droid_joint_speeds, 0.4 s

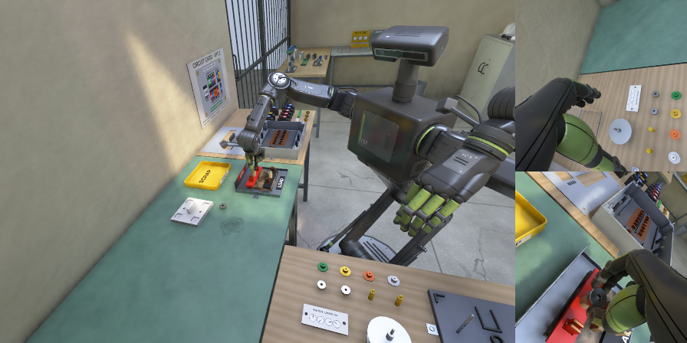R joints 112 28 -129 85 103 -101 164, 480 -275 927, 0 0 -100, -47 -88 0, 23, tips 16 27 124, 24 65 126, 6 65 126, -10 40 65, -21 39 59. L joints 108 85 -56 120 96 -103 35, 337 372 1171, 0 0 -100, -100 0 0, 96, tips 15 12 123, 21 -106 124, 4 -106 125, -13 -107 122, -28 -104 102. Torso joints 385. Base. Camera 737 584 1537, -25 -78 -58, -93 36 -8

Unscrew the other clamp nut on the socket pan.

[0.13, 0.40, 0.08, 0.91, -1.07, 0.39, -1.09, 0.93, 0.002, 0.017, -0.008, -0.002, -0.009, -0.003, 0.002, -0.009, -0.005, 0.000, -0.001, -0.007, 0.003, -0.002, -0.006, -0.01, 0.01, 0.00, 0.01, 0.00, 0.01, 0.00, 0.00, 0.000, 0.000, 0.000, 0.000, 0.000, 0.000, 0.000, 0.000, 0.000, 0.000, 0.000, 0.000, 0.000, 0.000, 0.000, 0.003, 0.000, 0.000, 0.000]
